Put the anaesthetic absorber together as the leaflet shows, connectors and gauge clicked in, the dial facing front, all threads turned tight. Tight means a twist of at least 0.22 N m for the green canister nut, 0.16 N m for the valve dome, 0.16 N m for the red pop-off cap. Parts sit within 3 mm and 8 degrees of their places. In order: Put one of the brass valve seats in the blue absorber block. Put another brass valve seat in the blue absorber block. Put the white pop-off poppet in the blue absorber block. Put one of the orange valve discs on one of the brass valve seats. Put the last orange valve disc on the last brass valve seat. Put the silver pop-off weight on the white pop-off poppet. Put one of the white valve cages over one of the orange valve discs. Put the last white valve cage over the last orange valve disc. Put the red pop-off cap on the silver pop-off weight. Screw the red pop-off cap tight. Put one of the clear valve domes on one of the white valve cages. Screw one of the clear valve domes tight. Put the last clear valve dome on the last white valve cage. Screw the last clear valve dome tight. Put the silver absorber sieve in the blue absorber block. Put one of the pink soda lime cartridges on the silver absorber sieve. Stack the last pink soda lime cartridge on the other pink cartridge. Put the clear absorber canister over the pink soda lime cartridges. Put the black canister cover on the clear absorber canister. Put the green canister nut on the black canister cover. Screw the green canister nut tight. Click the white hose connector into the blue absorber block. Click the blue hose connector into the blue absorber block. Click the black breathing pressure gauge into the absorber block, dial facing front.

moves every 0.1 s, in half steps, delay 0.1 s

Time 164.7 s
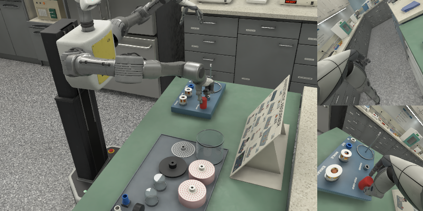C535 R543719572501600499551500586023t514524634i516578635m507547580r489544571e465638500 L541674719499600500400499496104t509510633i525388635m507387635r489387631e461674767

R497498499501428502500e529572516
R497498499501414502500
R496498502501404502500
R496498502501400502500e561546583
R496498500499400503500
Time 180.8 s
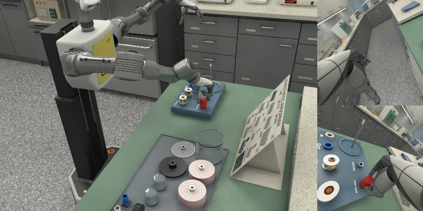C535 R542719571500600498585501553022t514525634i516578636m507546579r489544571e464628503 L541674719499600500400499496104t509510633i525388635m507387635r489387631e461674767

R498496496502460499500e515448546
R500496496501460497500e510490518
R499498498500452500500e505568472
R496498500500442500500
R494498496501436502500
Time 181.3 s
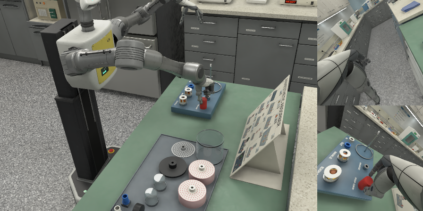C535 R543719571501600499555500584023t514524634i516578636m507547580r489544571e466634502 L541674719500600499400500496104t509510633i525388635m507387635r489387631e461674767

R497498497499424503500
R496498502498410501500e544584536
R496500502501402502500
R497500499501400502500e564550584
R497500497498400501500
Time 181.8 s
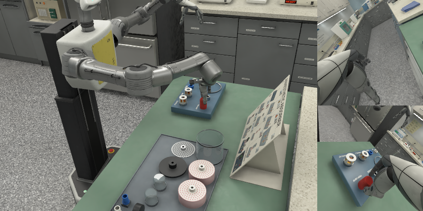C535 R543719572501600500477500597022t514524634i516578636m507547580r489544571e476653512 L541674719500600500400499496104t509510633i525388635m507387635r489387631e461674767

R495500498496400502500
R495500498496402502500e555512614
R496500500496404502500e547496615
R496498500496434502500
R497496497494474502500
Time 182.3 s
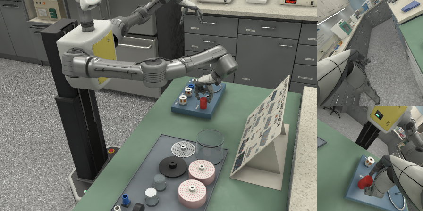C535 R543719572501600503410499543022t514524634i516578636m507547580r489544571e487655535 L541674719499600500400499496104t509510633i525388635m507387635r489387631e461674767

hold
R496500495497500499500
hold
hold
hold
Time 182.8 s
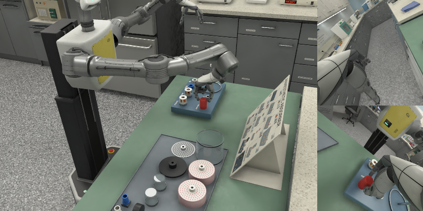C535 R543719571500600501408500538022t514524634i516578636m507547580r489544571e488655536 L541674719499600500400499496104t509510633i525388635m507387635r489387631e461674767

hold
Rt500502500i500496500
Rt500504500i500494500
Ri500494500
Rt500504500
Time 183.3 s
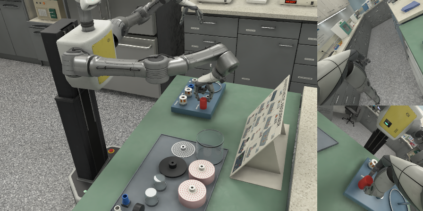C535 R542719571500600500408500538018t515527634i516574636m507547580r489544571e488655536 L541674719499600500400499496104t509510633i525388635m507387635r489387631e461674767

Rt500502500i501495499
Rt500507499i501491498m500500498r500500498
Rt501511497i502486496m500500496r500500497
Rt501512497i502486496r500500497
Rt501513497i502485496m500500497r500500497
Rt501513497m500500497r500500497e502514506
Rt501513497m500500497r500500497e502526504 Le504498498
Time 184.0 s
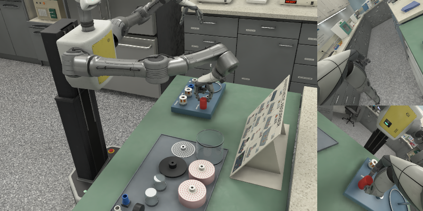C535 R542719572500600500408500538016t515528634i516573636m507547575r489544567e488657536 L541674719499600500400499496104t509510633i525388635m507387635r489387631e461674767

R497498497500508500500t501513497m500500497r500501497e499528498
R497498497500546500500t501513497m500500497r500501497e490518465
R497496497500582500500t501513497m500500497r500501497
R497498497500598500500t501513497m500500497r500501497
R497496497502600499500t501513497m500500497
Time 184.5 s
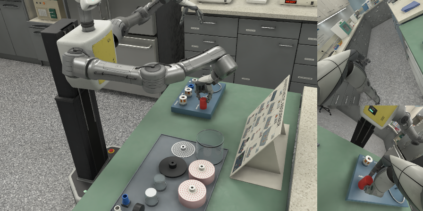C535 R543719572500600499438501578016t515528634i516572635m507547570r489545562e482661522 L541674719499600500400499496104t509510633i525388635m507387635r489387631e461674767

R497496497502602499500t501513497m500501498r500501498
R497496497504602498500t501513497m500501498
R495496498503600497500t501513497r500501499e441474419
R495496498501598497500t501513497
R495496498502592499500t501513497
